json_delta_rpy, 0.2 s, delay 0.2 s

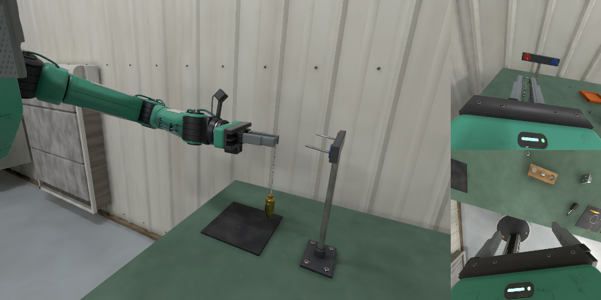R 493 -302 1220, 0 0 -100, 0 -100 0, 110. L 773 80 1076, 89 -45 0, -45 -89 0, 16. Base. Camera 682 -452 1217, -2 95 -30, 100 3 3

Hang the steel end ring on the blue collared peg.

{"right": {"position": {"x": 0.3, "y": -0.5, "z": -0.2}}, "left": {"position": {"x": 1.1, "y": -30.7, "z": 7.1}, "grip": 0.07}}
